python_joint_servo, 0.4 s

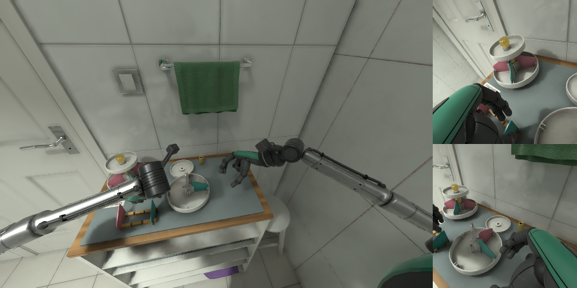R joints 27 61 -31 121 77 -51 32, 434 -119 164, -17 55 -82, 95 31 1, 51, tips 15 14 124, 24 80 126, 6 80 126, -10 40 66, -21 39 59. L joints 59 40 -73 122 28 -115 132, 440 139 122, 22 -12 -97, -47 -88 0, 24, tips 15 -27 125, 23 -66 125, 6 -66 125, -10 -40 66, -22 -39 59. Torso joints 313. Base. Camera 114 -15 554, 79 -15 -60, -17 -98 1
right.servo_j([0.468, 1.060, -0.540, 2.105, 1.352, -0.898, 0.561])
right.gripper.move(0.051)
right.move_thumb(0.015, 0.014, 0.124)
right.move_index(0.024, 0.080, 0.126)
right.move_middle(0.006, 0.080, 0.126)
right.move_ring(-0.010, 0.040, 0.066)
right.move_little(-0.021, 0.039, 0.059)
left.servo_j([1.033, 0.701, -1.280, 2.130, 0.483, -2.002, 2.311])
left.gripper.move(0.024)
left.move_thumb(0.015, -0.027, 0.125)
left.move_index(0.023, -0.066, 0.125)
left.move_middle(0.006, -0.066, 0.125)
left.move_ring(-0.010, -0.040, 0.066)
left.move_little(-0.022, -0.039, 0.059)
torso.move(0.313)
base.move(0.000, 0.000, 0.000)

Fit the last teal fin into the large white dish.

right.servo_j([0.470, 1.061, -0.538, 2.108, 1.354, -0.900, 0.563])
right.move_index(0.024, 0.079, 0.126)
right.move_middle(0.007, 0.079, 0.126)
left.servo_j([1.261, 0.692, -1.494, 2.088, 0.719, -2.016, 2.588])
left.move_middle(0.006, -0.066, 0.126)
left.move_ring(-0.010, -0.040, 0.065)
left.move_little(-0.021, -0.039, 0.059)
torso.move(0.312)
